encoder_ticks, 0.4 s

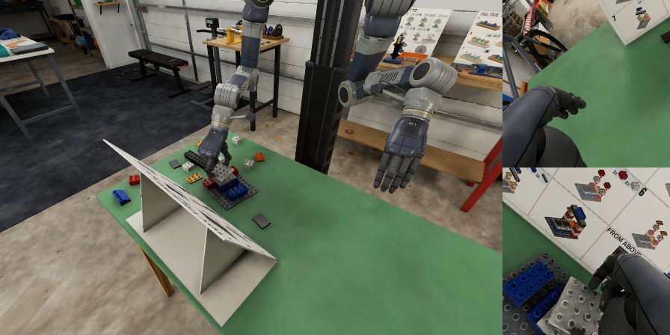R joints 32 10 -61 90 -1 -60 26, 474 -55 64, -2 9 -100, 99 12 -1, 35, tips 15 13 113, 15 81 114, 6 44 66, -10 42 58, -22 41 53. L joints 24 -14 31 125 33 -86 -41, 288 371 164, 0 0 -100, -99 -11 0, 96, tips 15 12 123, 21 -106 124, 4 -106 125, -13 -107 122, -28 -104 102. Torso joints 661. Base. Camera 855 416 563, -58 -51 -63, -65 76 -2
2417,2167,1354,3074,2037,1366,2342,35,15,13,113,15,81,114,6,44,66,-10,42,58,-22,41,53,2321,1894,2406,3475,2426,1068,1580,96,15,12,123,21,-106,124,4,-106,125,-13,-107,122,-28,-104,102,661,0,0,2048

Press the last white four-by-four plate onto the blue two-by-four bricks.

2163,2247,1378,2977,1879,1288,2791,20,16,36,107,18,58,106,6,44,65,-10,43,57,-21,41,53,2322,1893,2406,3476,2427,1069,1580,96,15,12,123,21,-106,124,4,-106,125,-13,-107,122,-28,-104,102,661,0,0,2048
